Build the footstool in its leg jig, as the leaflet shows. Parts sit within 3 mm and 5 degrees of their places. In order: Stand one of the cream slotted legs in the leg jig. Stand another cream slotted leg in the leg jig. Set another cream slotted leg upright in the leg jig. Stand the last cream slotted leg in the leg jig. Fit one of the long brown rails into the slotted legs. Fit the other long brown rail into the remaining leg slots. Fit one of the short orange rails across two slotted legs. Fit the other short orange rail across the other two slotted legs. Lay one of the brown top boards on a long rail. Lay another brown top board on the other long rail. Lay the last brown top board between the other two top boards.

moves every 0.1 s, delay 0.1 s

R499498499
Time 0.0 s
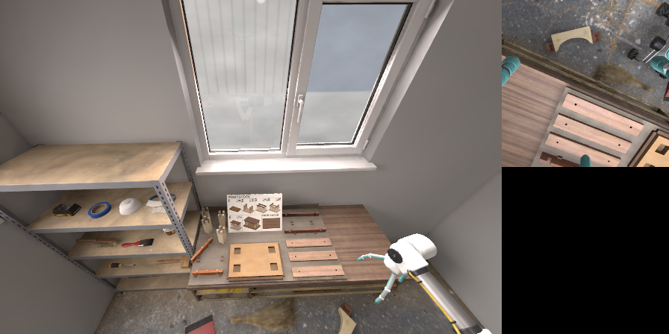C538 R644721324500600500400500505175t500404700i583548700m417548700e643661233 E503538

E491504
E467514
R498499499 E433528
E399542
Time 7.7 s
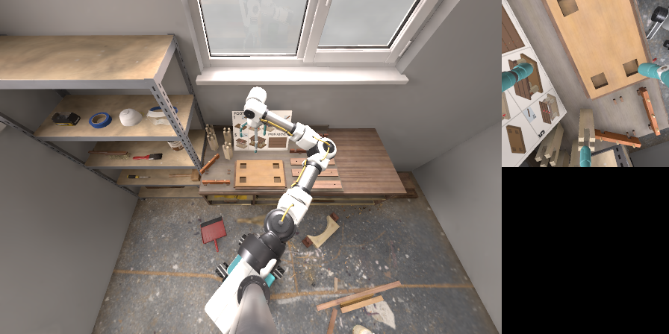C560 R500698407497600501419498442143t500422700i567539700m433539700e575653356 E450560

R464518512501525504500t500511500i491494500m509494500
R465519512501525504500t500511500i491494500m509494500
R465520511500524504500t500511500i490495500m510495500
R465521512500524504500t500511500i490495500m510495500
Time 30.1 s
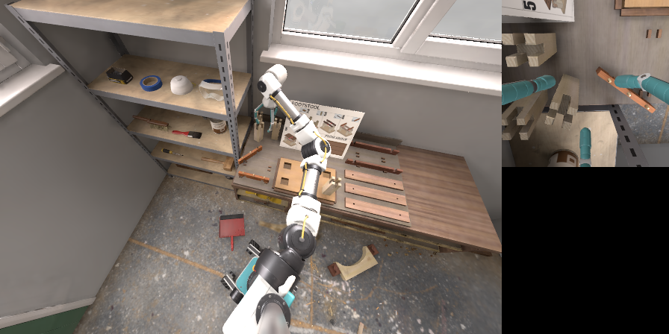C561 R518683427495600499430496428084t500451699i542524699m458524700e568650354 E450560

R474502534502487495500
R483502521
hold
hold
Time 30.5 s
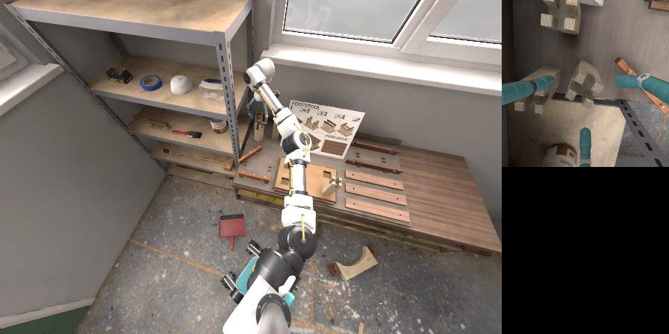C561 R511684438500600499440499420084t500451699i542524699m458524700e547644358 E450560

hold
R500499498
R500499498500500500500
hold
hold
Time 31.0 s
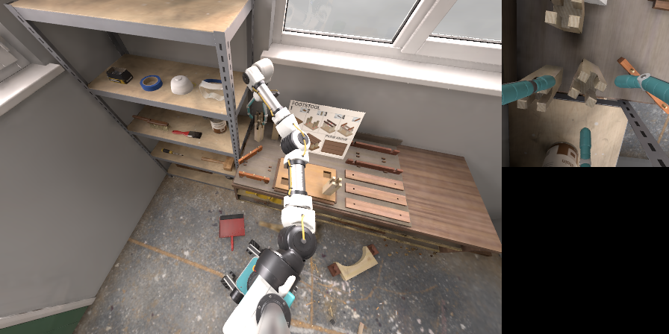C561 R511684439500600500441500419084t500451699i542524699m458524700e545644358 E450560

hold
R500509497
R500521496
R501535496
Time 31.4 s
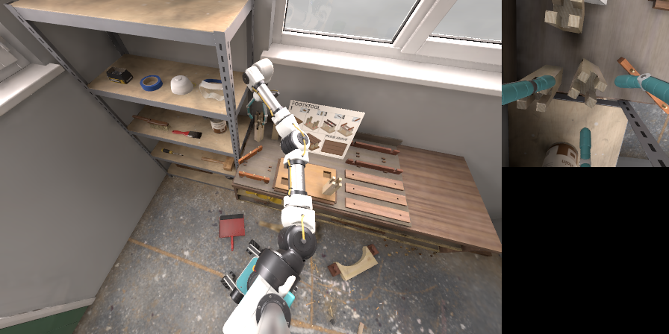C560 R511685439500600500441500419084t500451699i542524699m458524700e545644359 E450560

R501542496
R501544497
R500541497
R500534497
